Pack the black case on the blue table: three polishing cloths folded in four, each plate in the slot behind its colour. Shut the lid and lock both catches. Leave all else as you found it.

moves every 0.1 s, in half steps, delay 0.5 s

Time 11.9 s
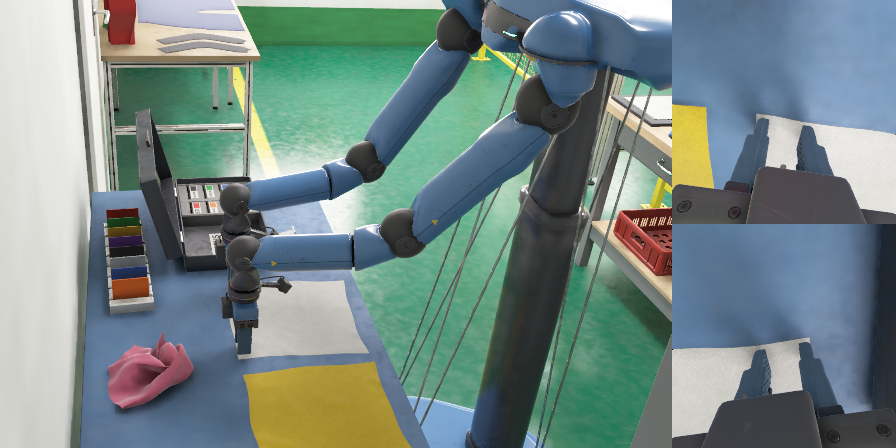C530 R462770641500600500478500598030e534695670 L472770585500600500478500598030e549691585

R502508500500500500497 L502508500500500498497
R502508498 L502506502500500498496
R503506495 L501506504500500500508
R504504493500500498496 L498504508
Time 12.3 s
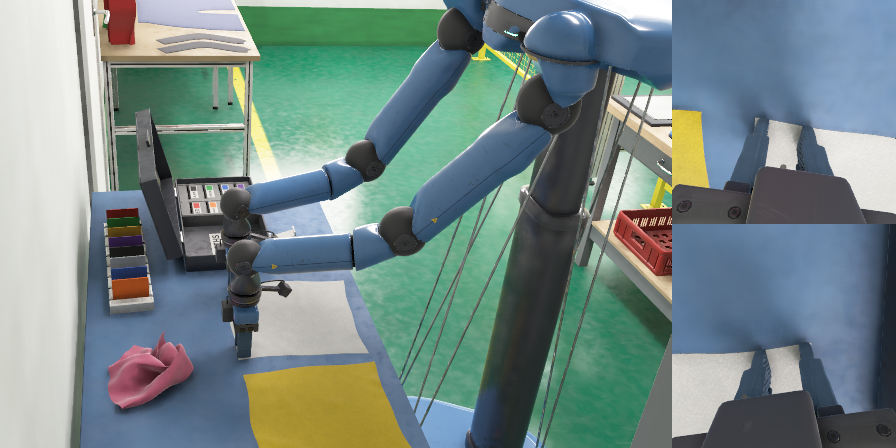C530 R462771641500600500478500598030e534694670 L472771585499600500478500598030e549691585

R504504493500500498497 L500504508
R502504492 L500504508
R504504493500500500497 L500504508
R504504493 L500504508500500498497
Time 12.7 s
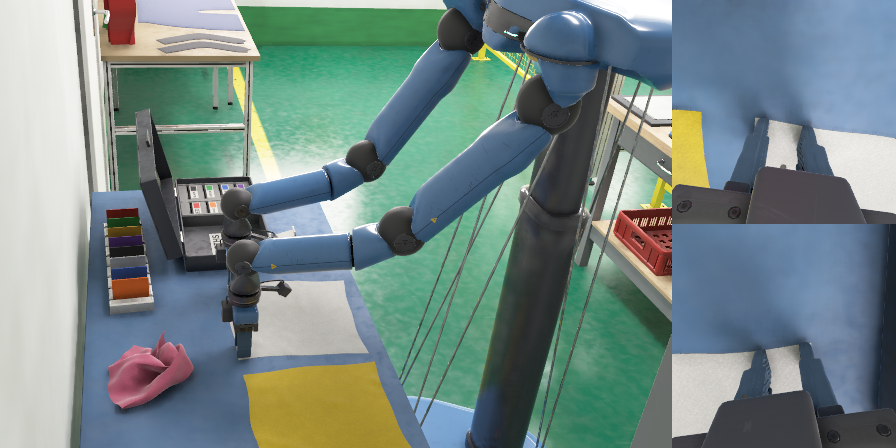C530 R462771641499600500478500598030e534695670 L472771585500600500478500598030e548690585

R504504493500500500497 L500504508
hold
R500504498500500498497 L501504504500500500496
L502504502500500500508
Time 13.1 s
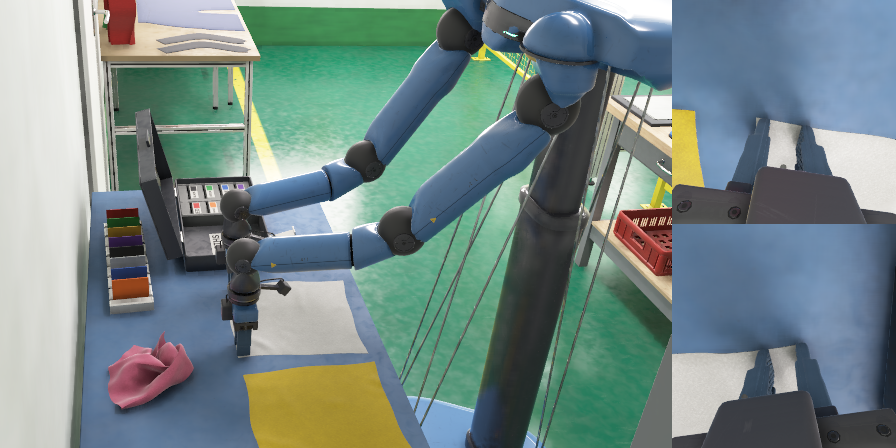C530 R462771639500600500478500598024e534694669 L471771587500600500478500598028e548690586

R502504498500500500497 L500504502500500500497
hold
R500504500500500500497 L502504500
hold
